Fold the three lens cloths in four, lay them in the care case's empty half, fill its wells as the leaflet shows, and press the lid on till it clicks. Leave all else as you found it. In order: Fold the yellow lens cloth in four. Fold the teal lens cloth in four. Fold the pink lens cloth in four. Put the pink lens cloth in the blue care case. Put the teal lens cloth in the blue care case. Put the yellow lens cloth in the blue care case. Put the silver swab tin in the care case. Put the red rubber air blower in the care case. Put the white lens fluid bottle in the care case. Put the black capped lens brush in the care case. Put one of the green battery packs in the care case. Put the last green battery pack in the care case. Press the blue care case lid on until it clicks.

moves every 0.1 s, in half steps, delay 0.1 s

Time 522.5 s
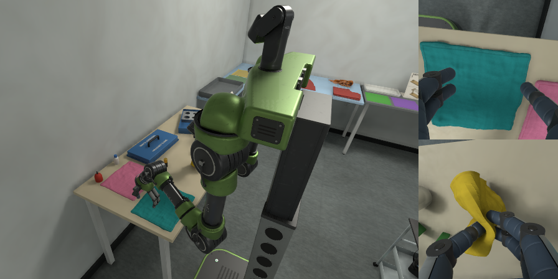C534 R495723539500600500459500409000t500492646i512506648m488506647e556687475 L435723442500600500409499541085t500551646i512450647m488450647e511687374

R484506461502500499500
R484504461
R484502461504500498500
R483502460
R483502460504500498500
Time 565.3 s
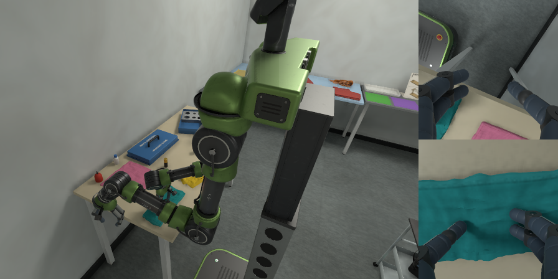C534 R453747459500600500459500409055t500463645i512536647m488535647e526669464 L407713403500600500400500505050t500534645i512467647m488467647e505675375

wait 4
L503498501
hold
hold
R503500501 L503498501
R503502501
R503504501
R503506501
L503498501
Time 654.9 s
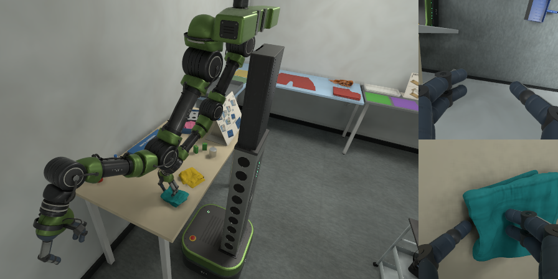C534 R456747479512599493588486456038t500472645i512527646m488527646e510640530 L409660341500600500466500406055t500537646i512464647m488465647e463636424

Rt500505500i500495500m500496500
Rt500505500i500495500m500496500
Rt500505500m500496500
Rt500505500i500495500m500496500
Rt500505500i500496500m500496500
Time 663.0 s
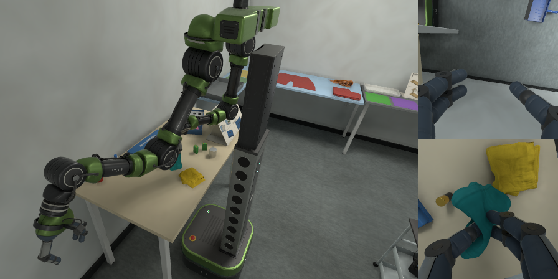C534 R461706520500600500569500428000t500491646i512506647m488507647e537657567 L409660341500600500466500406055t500537646i512464647m488465647e463636424

R515492572503518501500
R515492572500518500500
R515494572500516500500
R515494572500516500500
R515496572503516501500
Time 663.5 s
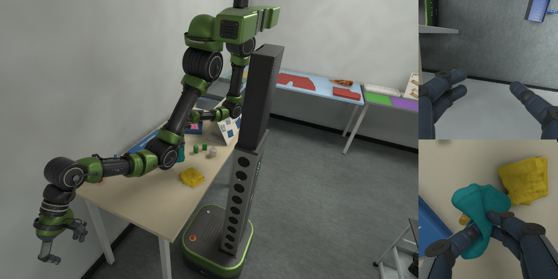C534 R464704536500600500559500419000t500491646i512505647m488507647e544657573 L409660341500600500466500406055t500537646i512464647m488465647e463636423

R515496572501516502500
R515498572500516500500
R514498573500518500500
R514498573502518499500
R514500573502518499500
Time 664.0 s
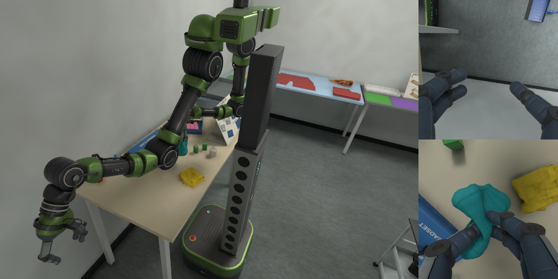C534 R467704553500600500547500412000t500491646i512505647m488507647e552657577 L409660341500600500466500406055t500537646i512464647m488465647e463636423

R513500571503518501500
R513500571501518502500
R514500573501518502500
R514500573500520500500
R512502573500520500500
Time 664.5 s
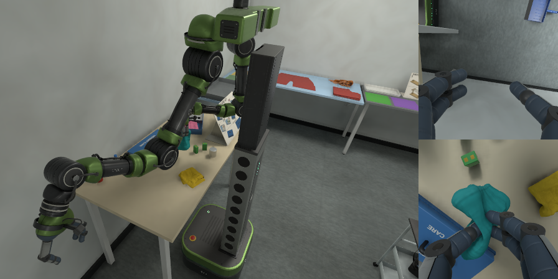C534 R469704567500600500536500407000t500491646i512505647m488507647e558656577 L409660341500600500466500406055t500537646i512464647m488465647e462636423

R511502571502520499500
R511502571503518501500
R511502571503518501500
R512502573500518500500
R511502571500518500500
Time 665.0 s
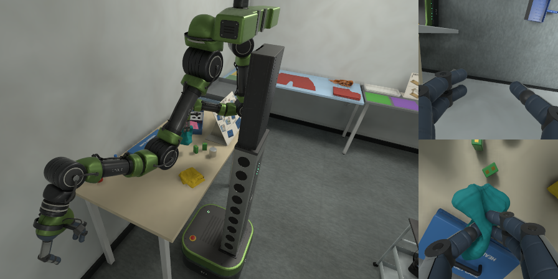C534 R471705583500600500522500403000t500491646i512505647m488507647e560656574 L409660341500600500466500406055t500537646i512464647m488465647e462636423

R509504572500518500500
R509504572503516501500
R507504573503516501500
R507504573503514501500
R507508573500512500500
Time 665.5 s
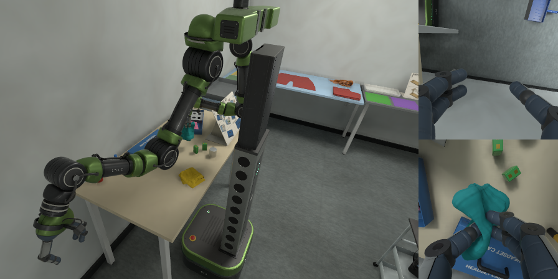C534 R472706600500600500509500400000t500491646i512505647m488507647e559656571 L409660341500600500466500406055t500537646i512464647m488465647e463636423

R507510573500512500500
R506518569500512500500
R505524568498510501500
R503532564498508501500
R502538562496506500500
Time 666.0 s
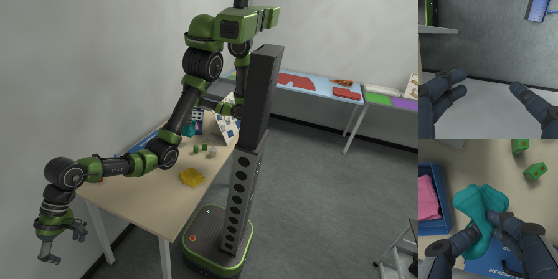C534 R473710615500600499501499400000t500491646i512505647m488507647e554657569 L409660341500600500466500406055t500537646i512464647m488465647e463636423

R505544557496504500500
R503548553494504501500
R503552549492502501500
R504554546490502502500
R503552549489500500500
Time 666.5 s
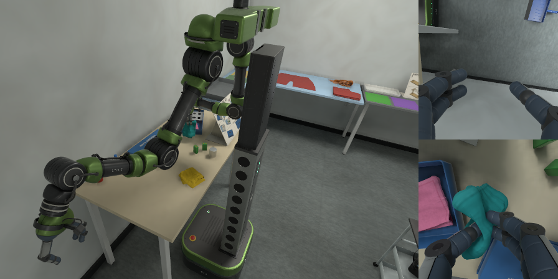C534 R473720625500600494499494400000t500491646i512505647m488507647e548657570 L409660341500600500466500406055t500537646i512464647m488465647e463636423

R504546555487500501500
R502538562487500501500
R504532566486500502500
R504524566487500501500
R505518563489500500500
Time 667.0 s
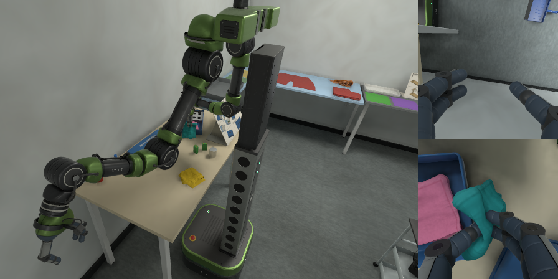C534 R473729638500599483499483401000t500491645i512505647m488507647e539657577 L409660341500600500466500406055t500537646i512464647m488465647e463636423

R504512555491500499500
R503508547491500499500
R502506536
R504504529
R503502516498500501500
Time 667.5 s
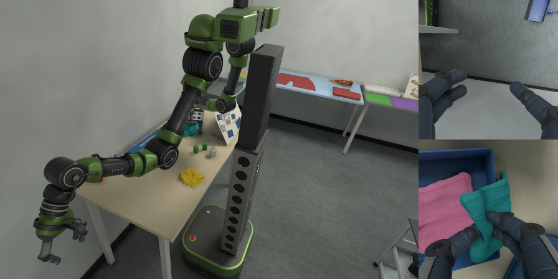C534 R473732648500597477499477403000t500491645i512505647m488507647e532656584 L409660341500600500466500406055t500537646i512464647m488465647e463636423

hold
hold
hold
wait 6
R503500503
R502500506
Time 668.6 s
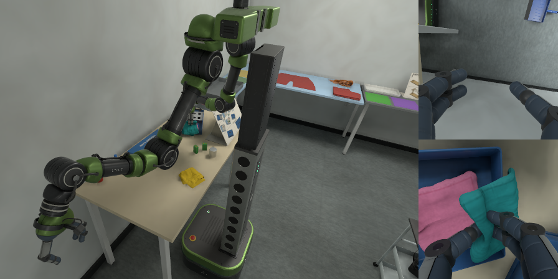C534 R473732650500597476499476403000t500491645i512505647m488507647e532656585 L409660341500600500466500406055t500537646i512464647m488465647e463636423

R501500508
R499500513498500501500
R499502518
R497504523496500500500
R498506527496502500500
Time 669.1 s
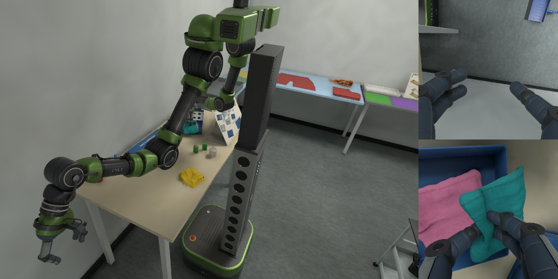C534 R473732653500597474499474403000t500491645i512505647m488507647e530655587 L409660341500600500466500406055t500537646i512464647m488465647e463636423

R496506532496502500500
R499508533494500501500
R498508536
R500508535496500502500
R502508534496502500500
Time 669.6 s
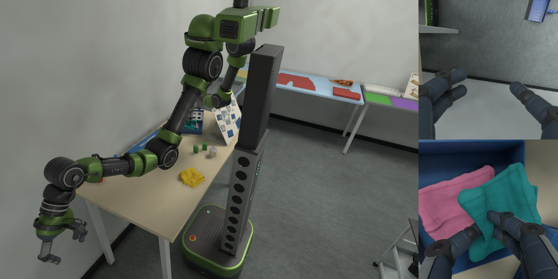C534 R472734659500596471499471404000t500491645i512505647m488507647e525653595 L409660341500600500466500406055t500537646i512464647m488465647e463636423

R502510534496500500500
R503512533496500500500
R503512533496500502500
R503512533
R503512533498500501500
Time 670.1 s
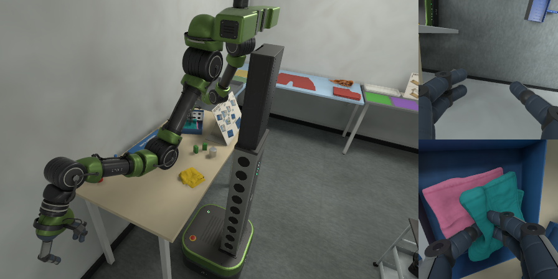C534 R472737666500595468499468405000t500491645i512505647m488507647e521650603 L409660341500600500466500406055t500537646i512464647m488465647e463636423

R503512532
R504512529
R504510524
R502508521
R503506516
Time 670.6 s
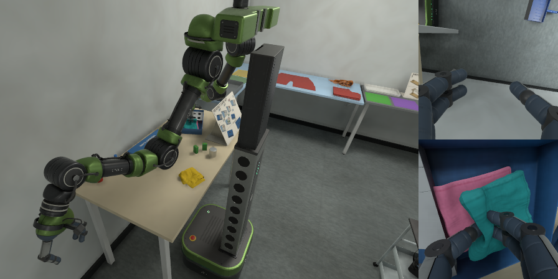C534 R472739672500595467499467405000t500491645i512505647m488507647e518646609 L409660341500600500466500406055t500537646i512464647m488465647e463636423

R501504513
hold
R503502503
hold
hold
hold
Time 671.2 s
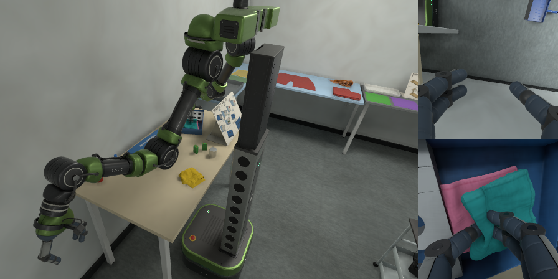C534 R472740674500595468499468405000t500491645i512505647m488507647e517645611 L409660341500600500466500406055t500537646i512464647m488465647e463636423

hold
Rt500526484i500480489m500479488
R500498500503500501500t500508494i500498496m500496495
R500498500506500499500t500485500i500518500m500516499
R502498499509500501500t500477501i500523500m500522500
R502498499511500500500t500475501i500525500m500524500
R503496501513500501500t500487500i500514500m500513500
R502494504515500500500t500496500i500505500m500504500
